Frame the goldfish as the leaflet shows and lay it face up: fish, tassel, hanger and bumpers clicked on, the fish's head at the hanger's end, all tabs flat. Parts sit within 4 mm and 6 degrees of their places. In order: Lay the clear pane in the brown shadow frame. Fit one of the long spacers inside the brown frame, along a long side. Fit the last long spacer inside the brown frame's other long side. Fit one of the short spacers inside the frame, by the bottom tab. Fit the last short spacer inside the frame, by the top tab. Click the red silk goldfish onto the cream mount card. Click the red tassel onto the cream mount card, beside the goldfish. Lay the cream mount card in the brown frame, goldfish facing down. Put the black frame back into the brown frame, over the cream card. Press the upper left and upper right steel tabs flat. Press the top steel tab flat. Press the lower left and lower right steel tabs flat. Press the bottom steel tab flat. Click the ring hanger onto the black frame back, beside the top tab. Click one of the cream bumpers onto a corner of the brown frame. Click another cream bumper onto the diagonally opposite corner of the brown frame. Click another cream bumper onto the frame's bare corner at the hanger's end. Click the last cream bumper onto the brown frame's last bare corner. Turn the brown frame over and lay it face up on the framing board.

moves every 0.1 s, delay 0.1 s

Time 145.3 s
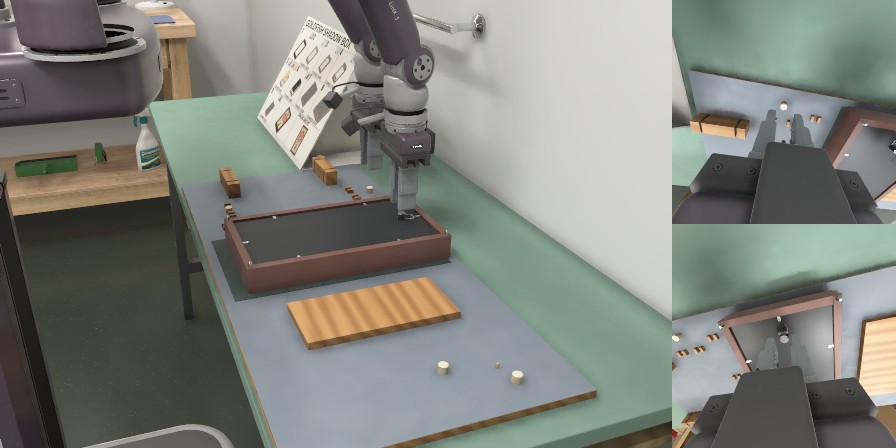C526 R530615500501600501529500404022e494502477 L518618552500600500534500406024e476506542

hold
L499512499
L498525499
L497528499
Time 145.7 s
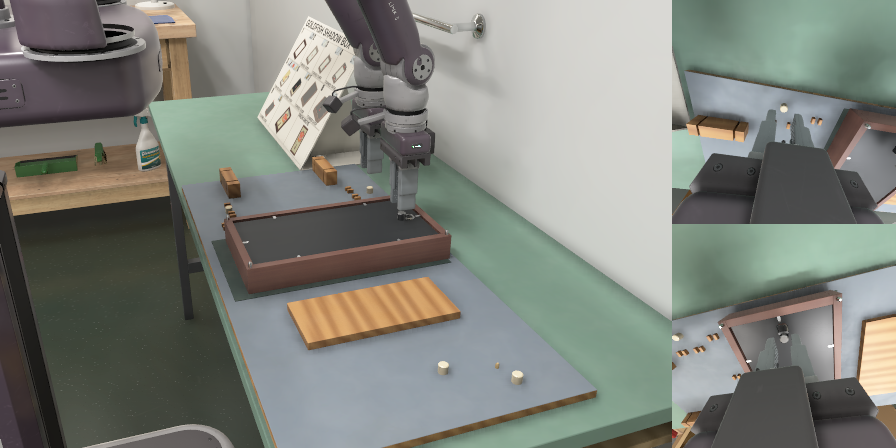C526 R530615500502600501529500404022e494502477 L517621552499600500534500406024e476508542

L498522499
L499514499
L499508499
hold
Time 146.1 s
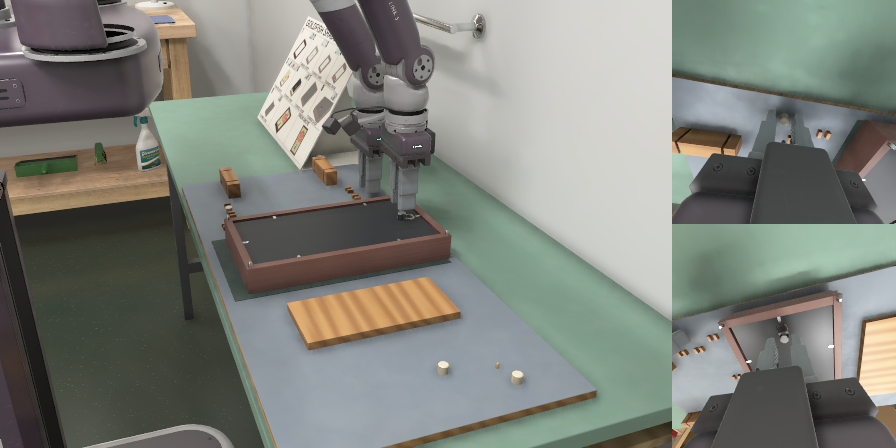C526 R530615500501600501529500404022e494502477 L517630552499600500534500406024e476517542

hold
L499499500
L499499500500500500476
hold
hold
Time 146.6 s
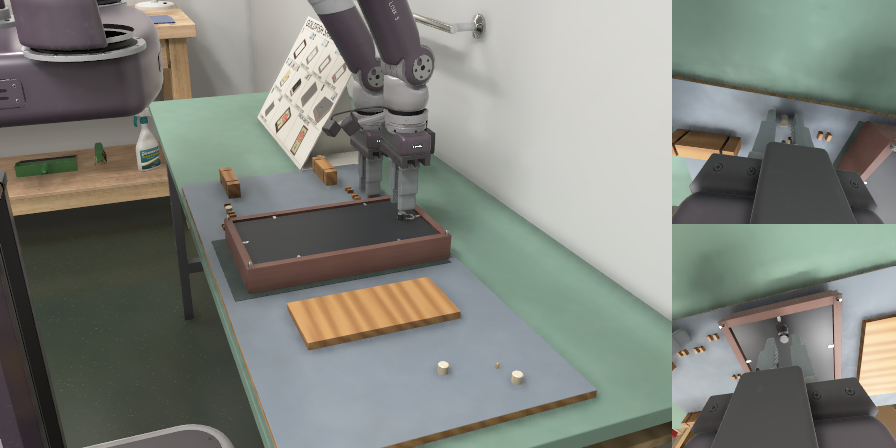C526 R530615500501600501529500404022e494502477 L517631552500600500534500406011e476518542

hold
L499498499
L499491499
L499485500
L499488500
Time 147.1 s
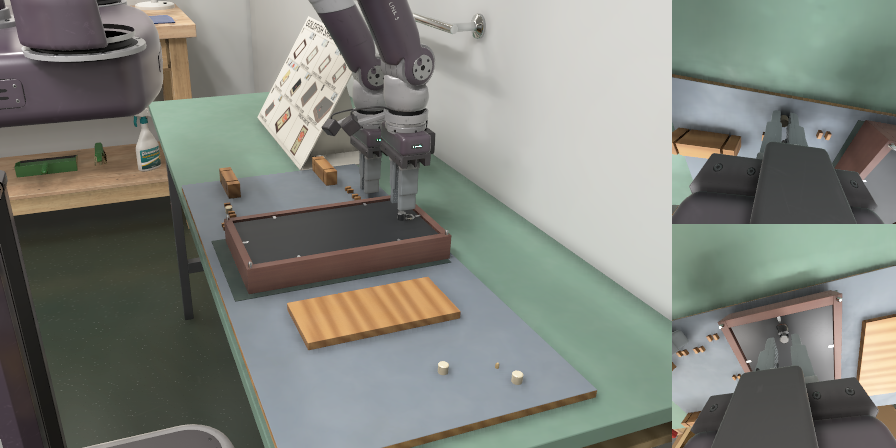C526 R530615500501600501529500404022e494502477 L517628552500600500534500406012e476515542

hold
hold
hold
R496495483500499501500 L507491485
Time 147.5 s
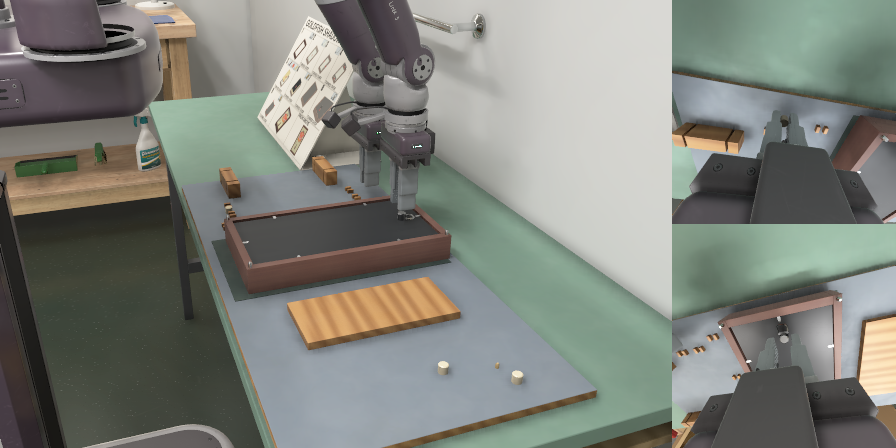C526 R530615500501600501529500404022e494502477 L517627552500600500534500406012e476514542

R492491467500498501500 L514483469
R491490459 L517479462
R491490460499498500500 L517479462
R492492467499498501500 L517479463
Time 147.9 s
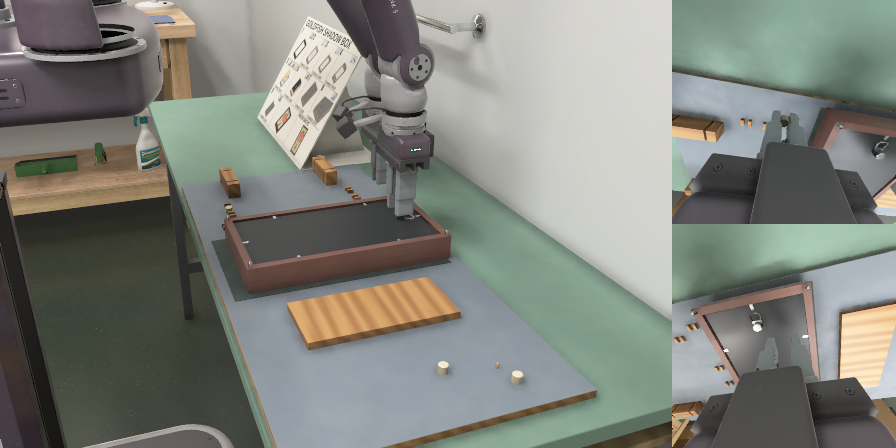C526 R527612487501600501531501405022e495496471 L523620540500600500534500406012e478511535

R494494476 L516481465
R497496487 L513484471
R498498496499500500500 L509488479
L504493489
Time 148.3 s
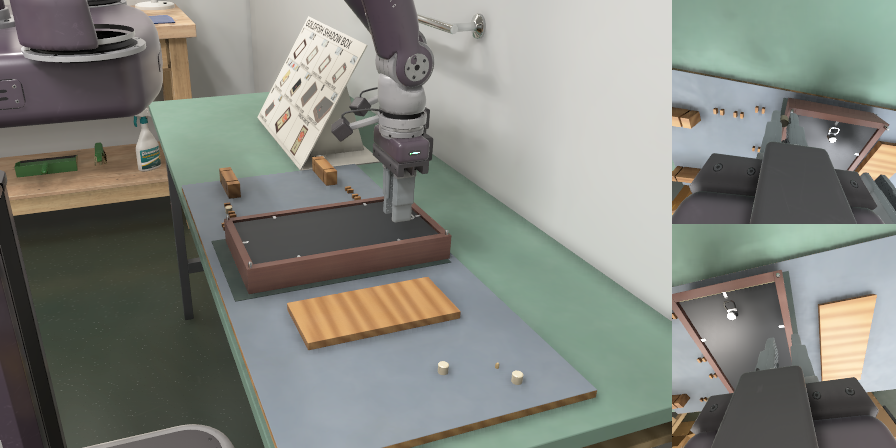C526 R526610479500600501533501406022e496491465 L530613526500600500534500406012e479509526

hold
R499499500
hold
L499499500
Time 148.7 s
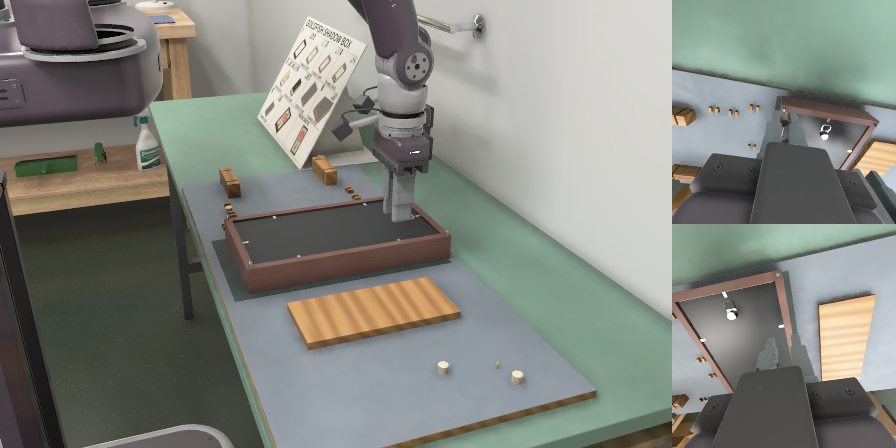C526 R526610479500600500533500406022e495491465 L531612524500600500534500406012e479509524

hold
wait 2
L499508500500500499500
L499516500500500498500
L498515500
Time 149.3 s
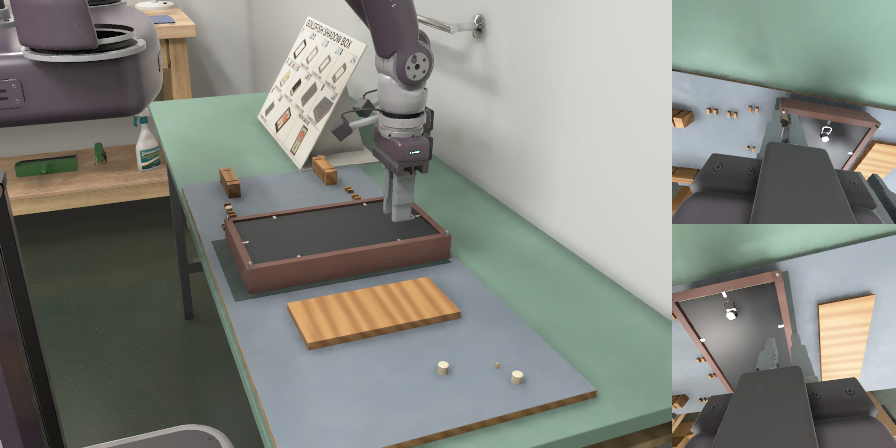C526 R525610479500600500533500406022e495491465 L531614524500600500534500406012e479510524

L499508500
L499506500
L499506500
L499506500
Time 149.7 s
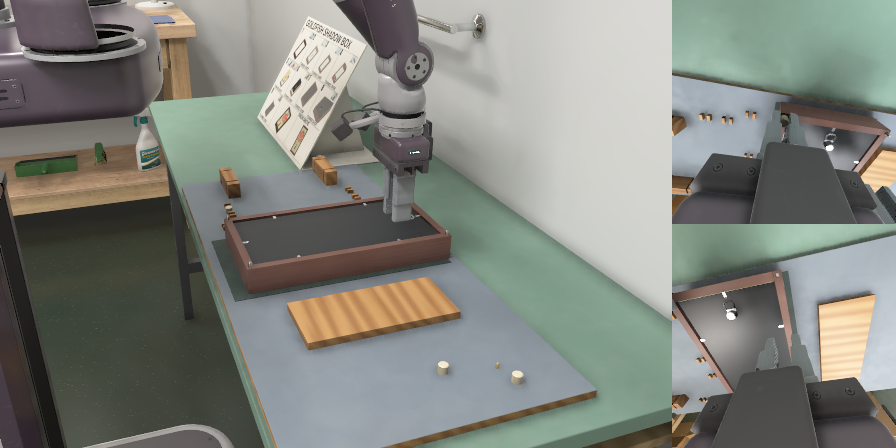C526 R526610479500600500533500406022e495491465 L531619524501600500534500406012e479515524

L499506500
L499504500
L499503500
L499501500
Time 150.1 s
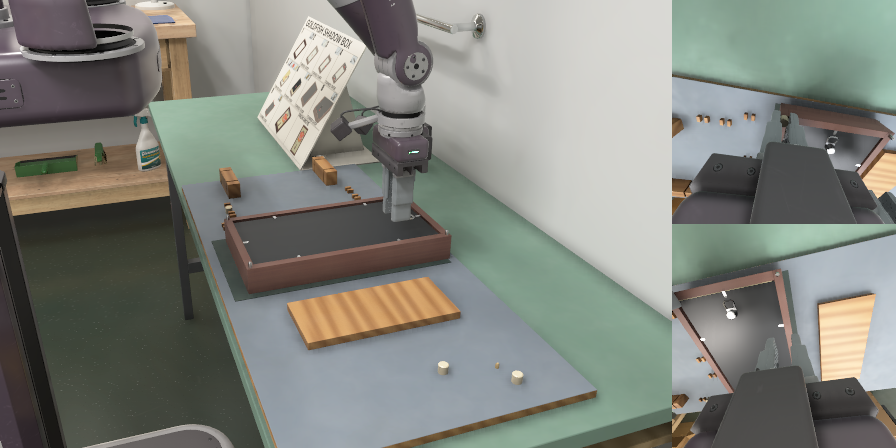C526 R525610479500600500533500406022e496491465 L531620524501600500534500406012e479517524

L499498500
L499496500
L499495500
L499494500
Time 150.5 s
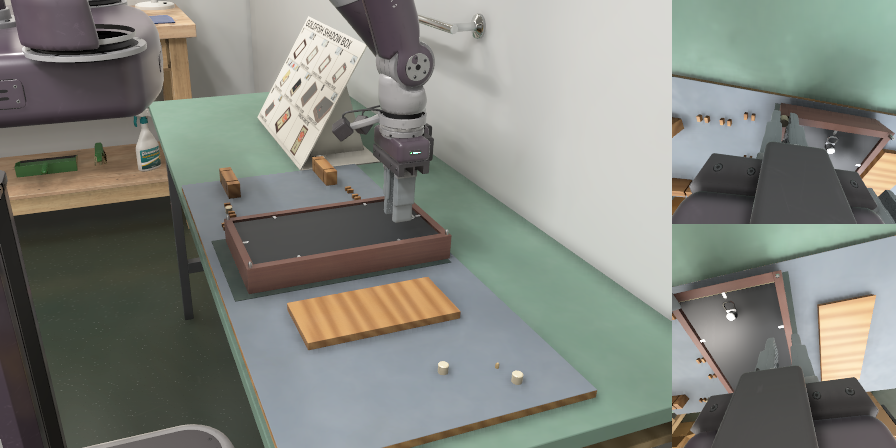C526 R526610479500600500533500406022e495491465 L531620524501600500534500406012e479515524

L499493500
hold
hold
hold
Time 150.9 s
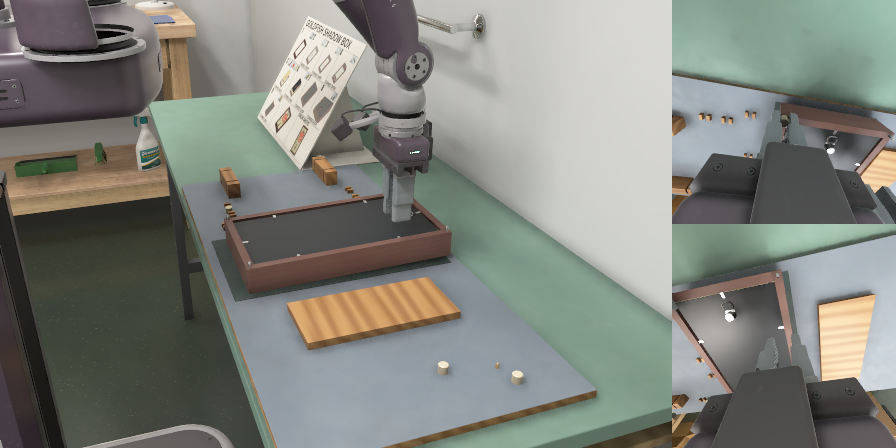C526 R526610479500600500533500406022e495491465 L531618524501600500534500406012e479514524

hold
hold
R501501480500500500505 L499501500
R504503460 L499503500
R506504452500500500497 L499504499
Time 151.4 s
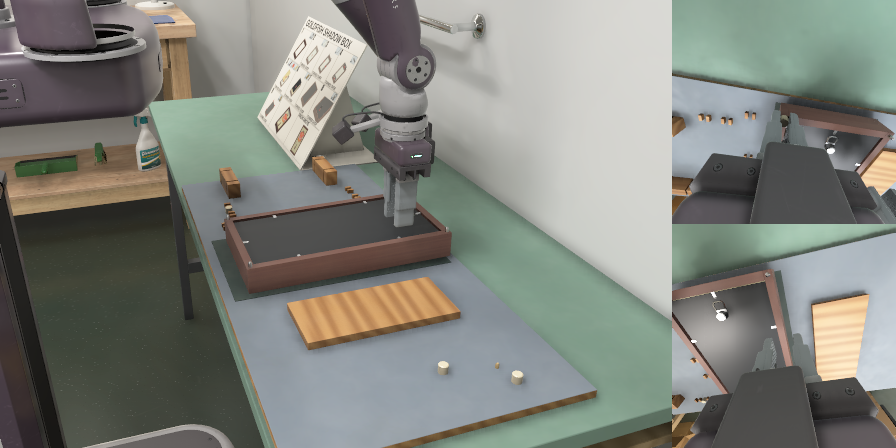C526 R527611471500600500533500406027e497491460 L531620524501600500534500406012e479515524

R506505451 L498503499500500500514
R505505452 L498501500500500500510
R505504452
R506504452
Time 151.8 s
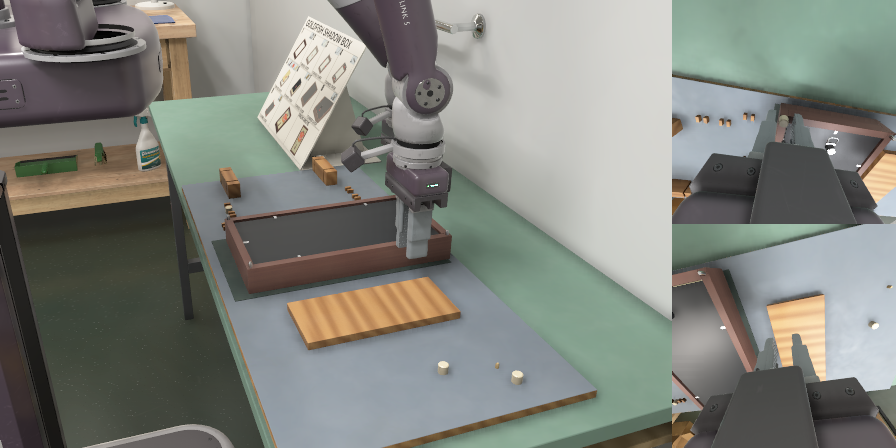C526 R529613452500600501533501406024e500492449 L531620524501600500534500406022e479516524

R506504452 L498498500
R506504453 L498488500
R505504452 L499477500500501500500
R505504452 L499473501500507500500
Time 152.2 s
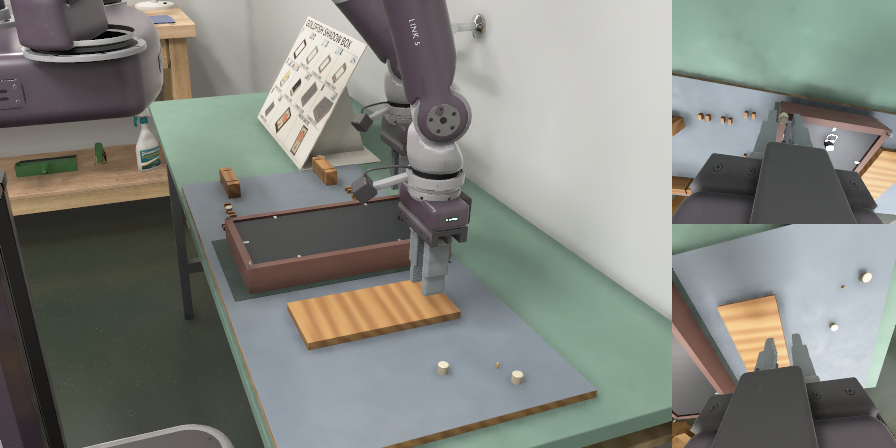C526 R532615432500600501533501406024e502494435 L531617524501600500533500406022e479515524

R505504454 L498476501500512501500
R505503461 L498485501500509502500
R504502471
R501501485
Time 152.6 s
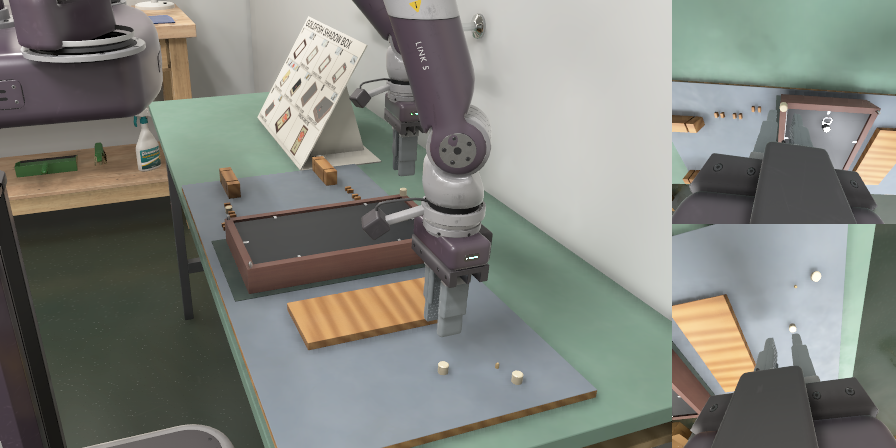C526 R534618412500600501533501406024e502498420 L531609524500600500522500402022e479507524

R500499495
hold
hold
hold
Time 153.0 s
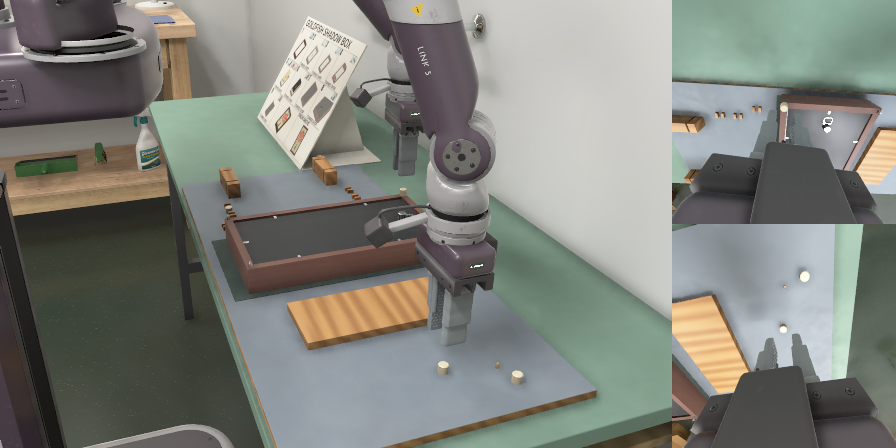C526 R534618411500600500533500406024e502498419 L531610524500600500522500402022e479507524

hold
L499499500
hold
R499499502
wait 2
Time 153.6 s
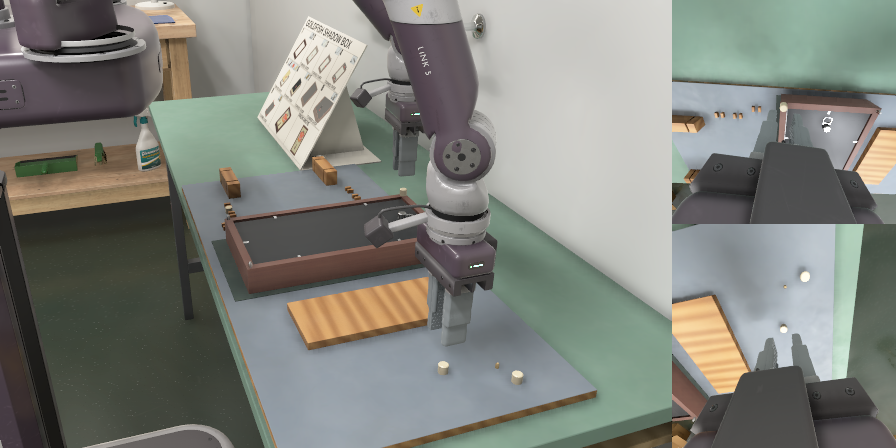C526 R534618411500600500533500406024e502498419 L531610524500600500522500402022e479507524

hold
R499511501
R499524502
R500527502
R500522501
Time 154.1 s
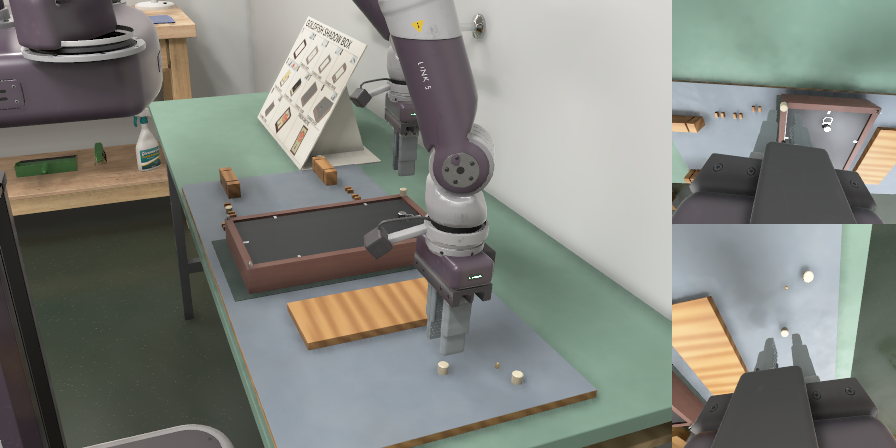C526 R534623412500600500533500406024e503503419 L531610524500600500522500402022e479507524

R499514500
R498507500
R498502501
hold
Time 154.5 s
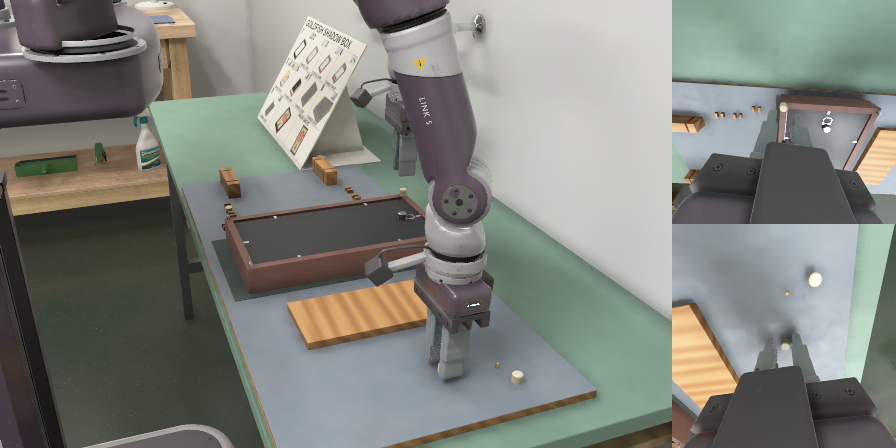C526 R535630412500600500533500406024e504511419 L531610524500600500522500402022e479507524

hold
R499499500500500500476
hold
hold
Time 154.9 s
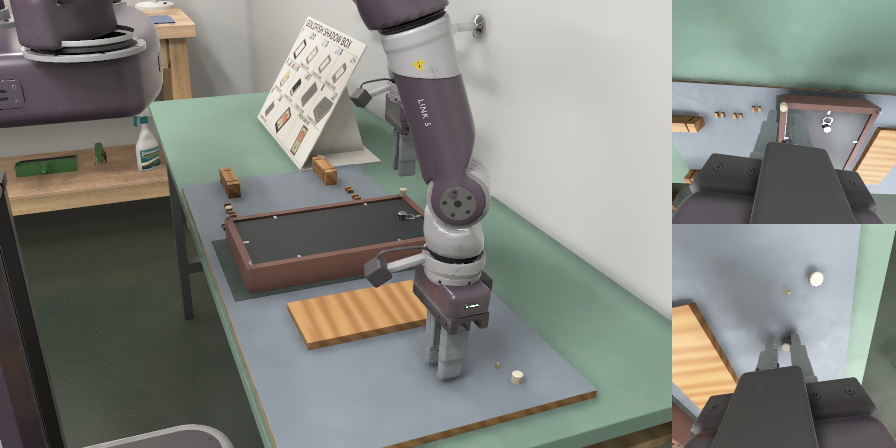C526 R535631412500600500533500406012e504511419 L531610524500600500522500402022e479507524

hold
R499497501
R499491501
R499485500
R499488500
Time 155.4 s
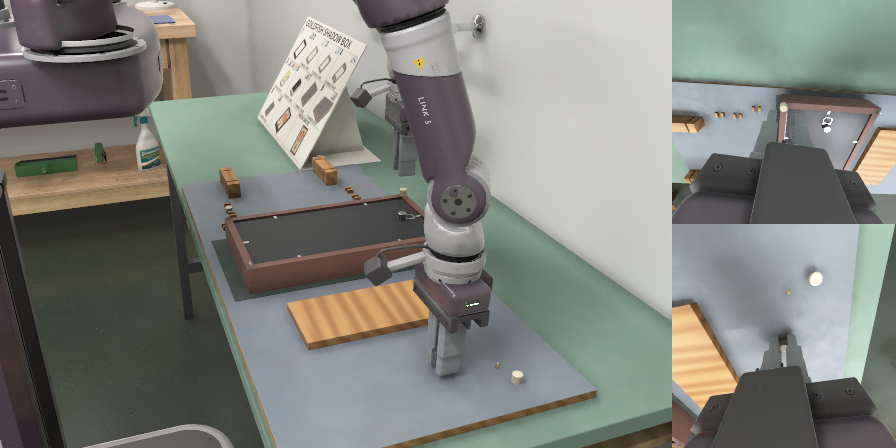C526 R535628412500600500533500406012e504508419 L531610524500600500522500402022e479507524

hold
hold
hold
R480494514
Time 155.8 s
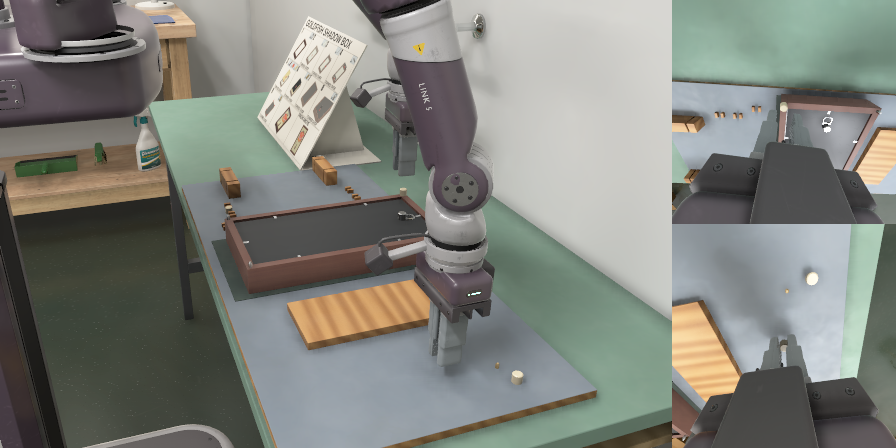C526 R535627412500600500533500406012e504507419 L531610524500600500522500402022e479507524

R461490528
R454487534
R454488534
R454488533
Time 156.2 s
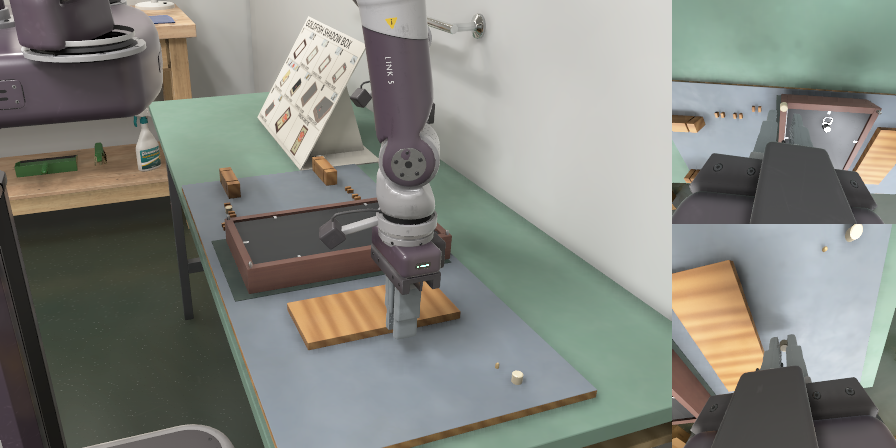C526 R518622425500600500533500406012e500497427 L531610524500600500522500402022e479507524

R455489532
R455489532
R454489533
R454488533
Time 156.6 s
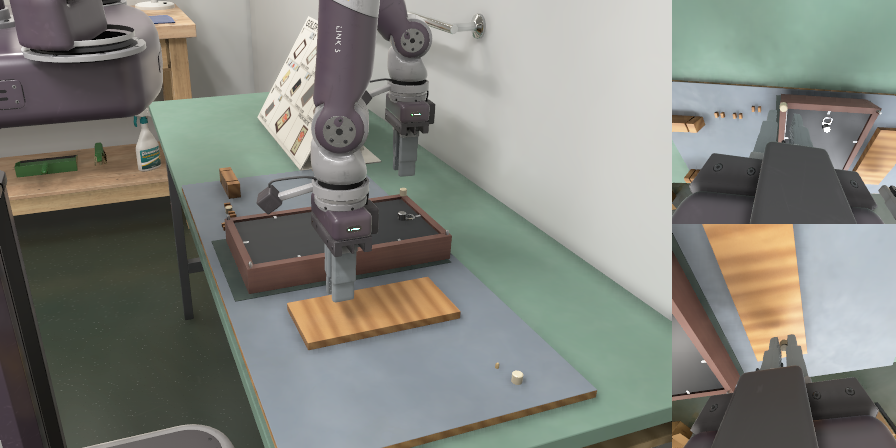C526 R499618439500600500533500406012e496491439 L531610524499600500522500402022e479507524

R454488533
R455489533
R456490532
R463491527
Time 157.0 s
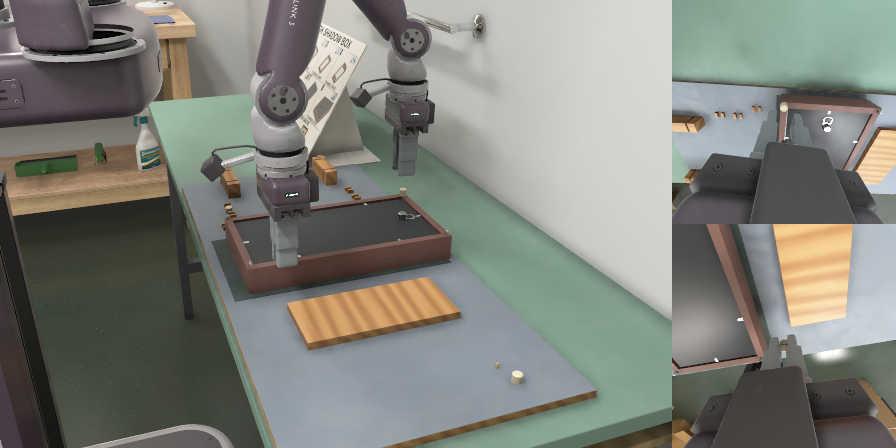C526 R480613453500600499533499406012e488487457 L531610524500600500522500402022e479507524

R472493520
R484496511
hold
hold
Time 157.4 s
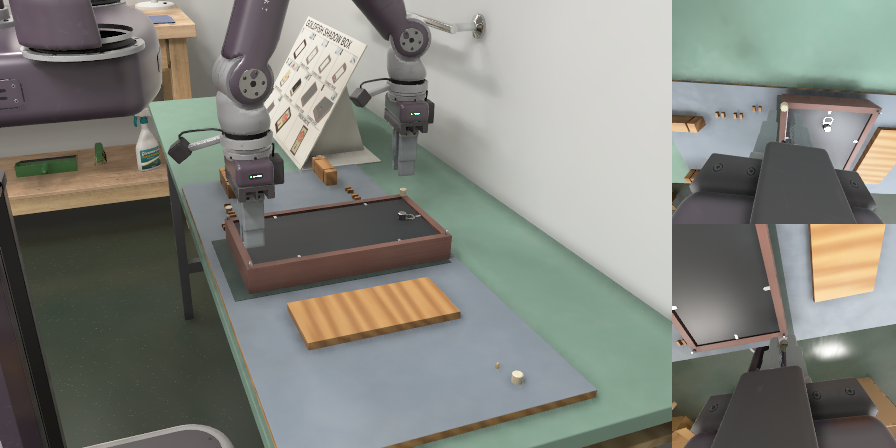C526 R472612459500600500533500406012e483486465 L531610524500600500522500402022e479507524

hold
hold
hold
R496508500500500499500
R495517499
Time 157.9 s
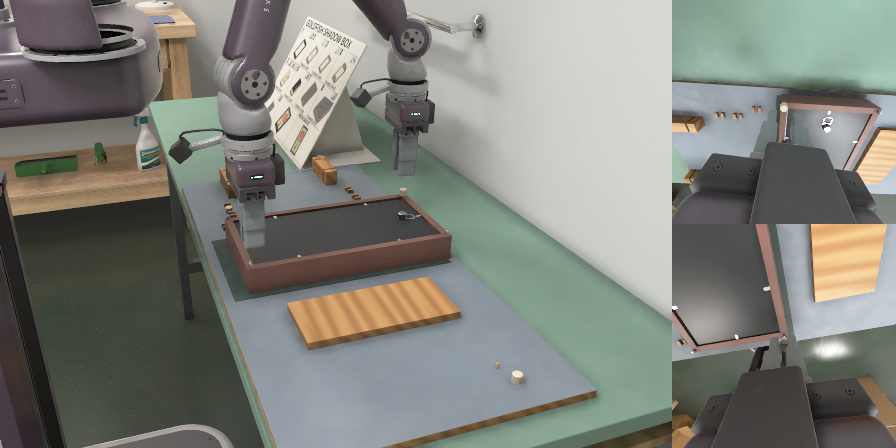C526 R473612459500600500533500406012e483486465 L531610524500600500522500402022e479507524

R496514499500500499500
R498507500
R499505500
R499506500
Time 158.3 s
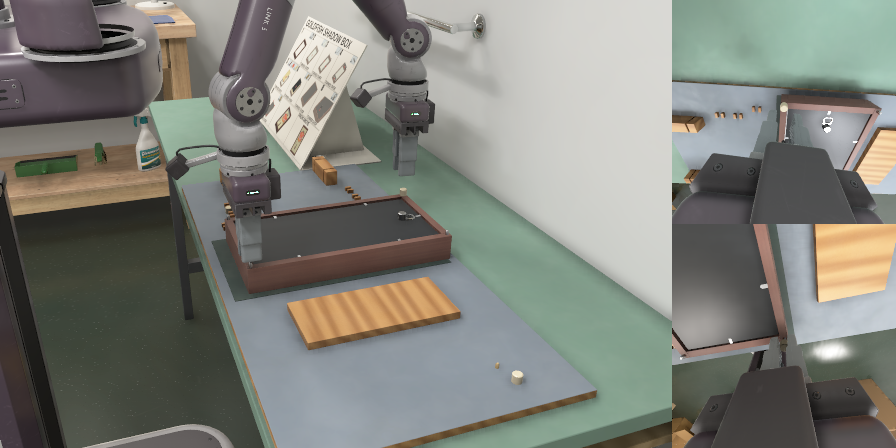C526 R471617458501600500533500406012e484492466 L531610524500600500522500402022e479507524

R499507500
R499507500
R499504500
hold
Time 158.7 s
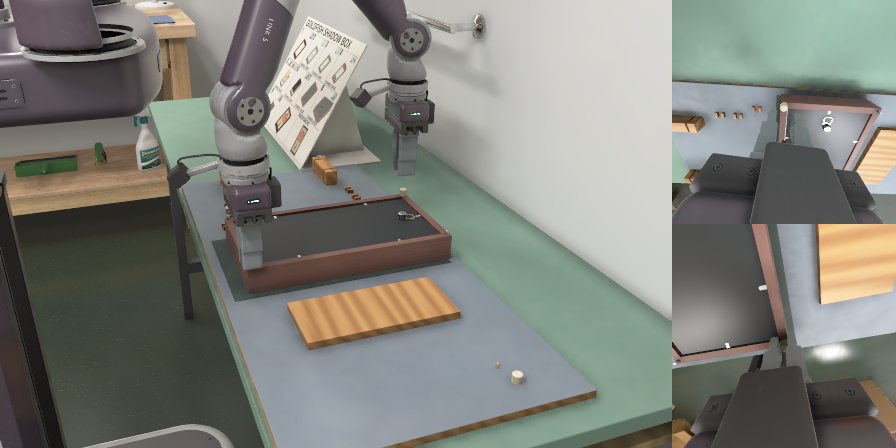C526 R471620458501600500533500406012e485495466 L531610524500600500522500402022e479507524

R499499500
R499497500
R499495500
R499494500
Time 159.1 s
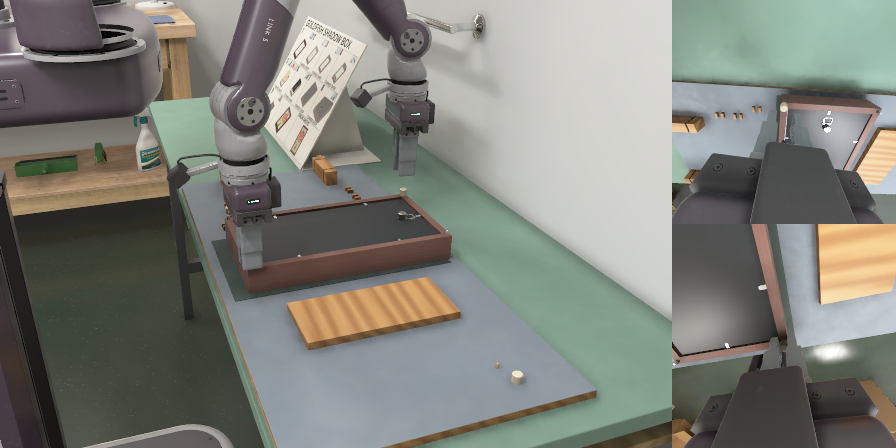C526 R472620458501600500533500406012e485495466 L531610524500600500522500402022e479507524

R499494500
R499495500
hold
hold
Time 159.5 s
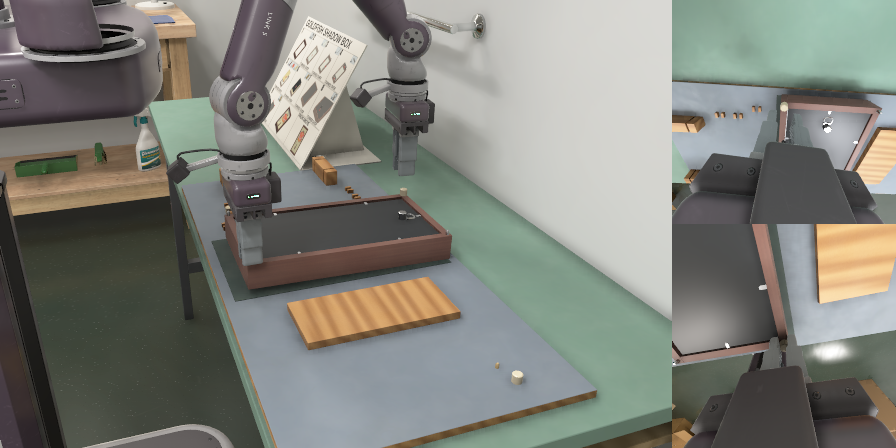C526 R472618458500600500533500406012e484493466 L531610524500600500522500402022e479507524

R499498500
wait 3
R499501500
R499504500
R499504500
R499503500500500499514
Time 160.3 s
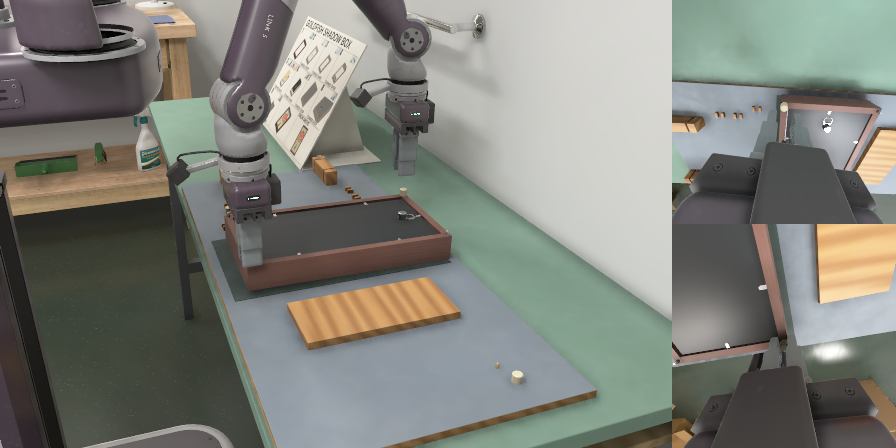C526 R471620458500600500533500406012e485495466 L531610524500600500522500402022e479507524

R499501500500500499510
hold
hold
hold
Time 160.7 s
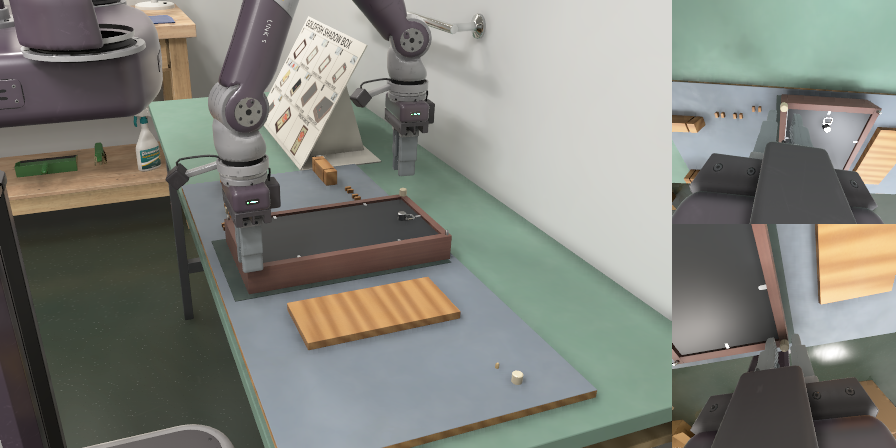C526 R471620458501600500533500406022e484496467 L531610524500600500522500402022e479507524

hold
R499497501
R499488501
R502478498500500500505
R516477490
R531482481
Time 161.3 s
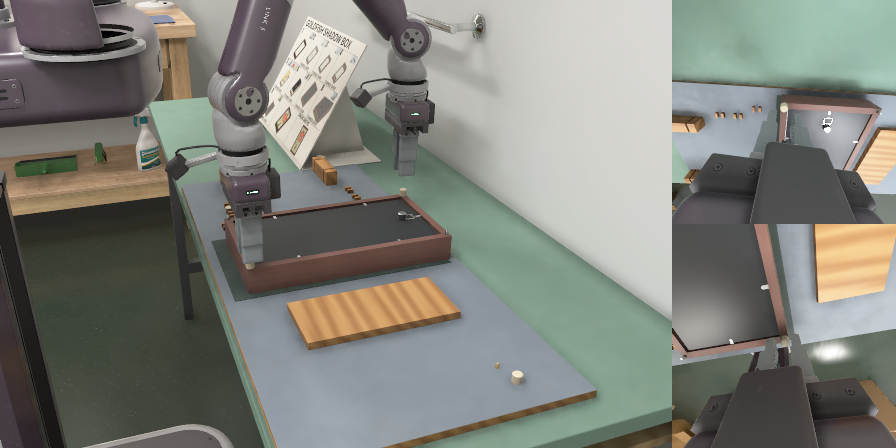C526 R472616458501600500533500406026e484490466 L531610524500600500522500402022e479507524

R541491475500500501497
R546498473
R547503472
R547504473
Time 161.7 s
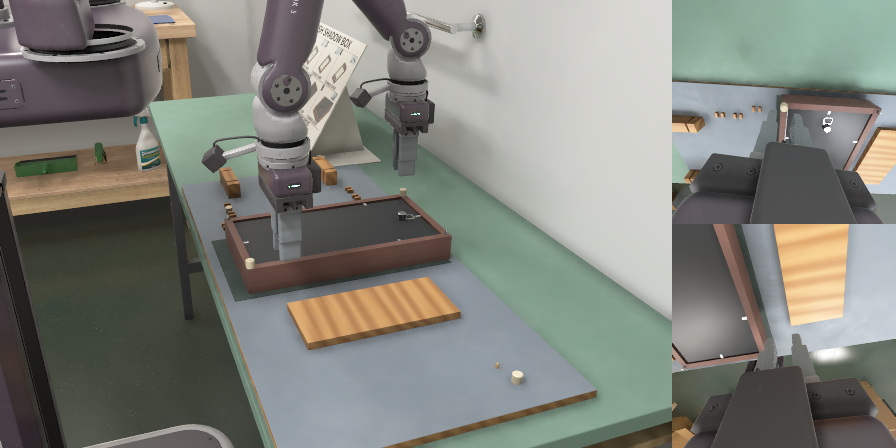C526 R488611448500600501533501406024e491484449 L531610524500600500522500402022e479507524

R546503473e517506473
R546503473
R547504473
R548504473
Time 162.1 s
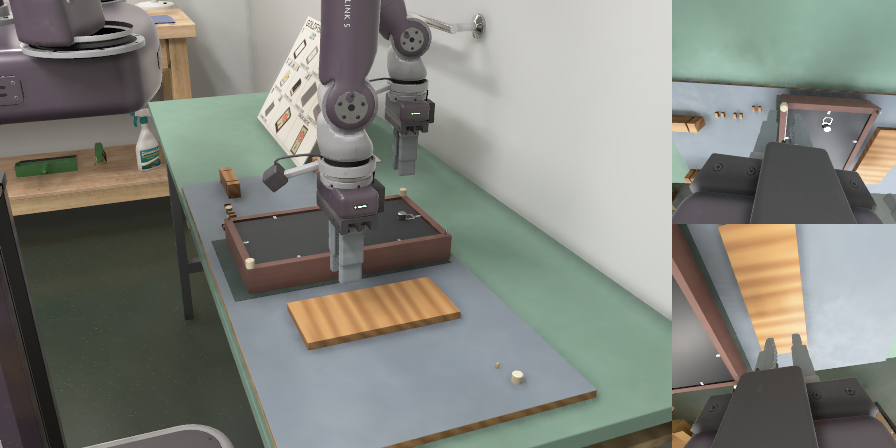C526 R510613435500600500533500406024e499488434 L531610524500600500522500402022e479507524

R547503472
R546503471
R546503471
R546503472
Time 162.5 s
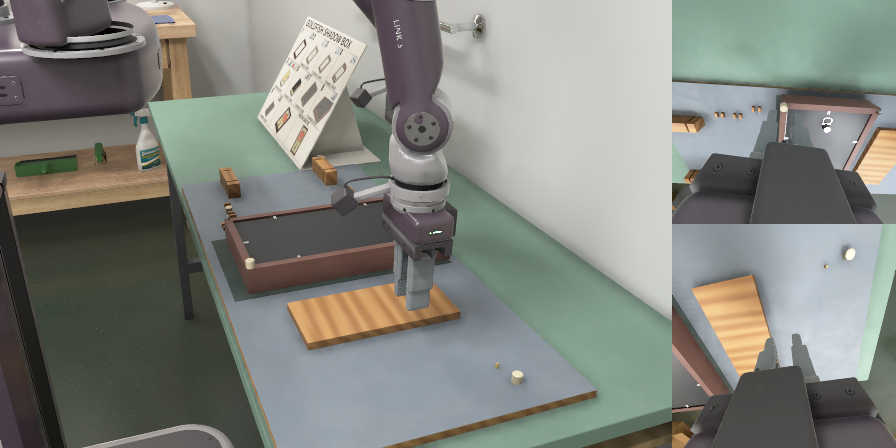C526 R531615422500600501533501406024e503495425 L531610524500600500522500402022e479507524

R547504472
R545504473
R538503477
R528501483
